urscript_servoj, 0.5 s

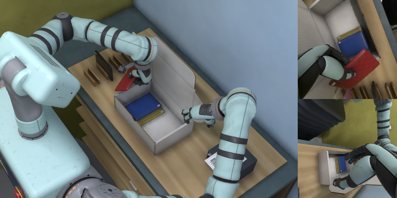R joints 53 31 -16 95 144 -137 -22, 447 -111 251, 20 19 -96, -62 78 3, 51, tips 13 8 105, 18 72 106, 3 71 105. L joints 63 49 -56 106 115 -132 47, 428 210 158, -18 69 -70, -41 59 70, 7, tips 13 -30 105, 18 -49 105, 4 -50 105. Torso joints 331. Base. Camera -113 -625 1334, 36 49 -79, 81 -58 1
servoj([0.9236, 0.5347, -0.2705, 1.6543, 2.5118, -2.3896, -0.3864]) # right
rq_move(93) # right
set_thumb([0.013, 0.008, 0.105]) # right
set_index([0.018, 0.072, 0.106]) # right
set_middle([0.003, 0.071, 0.105]) # right
servoj([1.1031, 0.8480, -0.9856, 1.8552, 1.9989, -2.2966, 0.8289]) # left
rq_move(233) # left
set_thumb([0.013, -0.030, 0.105]) # left
set_index([0.018, -0.049, 0.105]) # left
set_middle([0.004, -0.050, 0.105]) # left
set_torso([0.331])
set_base([0.000, 0.000, 0.0000])

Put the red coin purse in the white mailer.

servoj([0.9247, 0.5361, -0.2704, 1.6566, 2.5138, -2.3886, -0.3846]) # right
rq_move(91) # right
set_thumb([0.013, 0.007, 0.105]) # right
set_middle([0.003, 0.072, 0.105]) # right
servoj([1.2313, 0.5855, -1.1619, 1.6131, 2.1009, -2.4381, 0.6901]) # left
rq_move(255) # left
set_thumb([0.015, -0.045, 0.100]) # left
set_index([0.017, -0.041, 0.103]) # left
set_middle([0.004, -0.044, 0.103]) # left
set_base([0.000, 0.000, -0.0001])
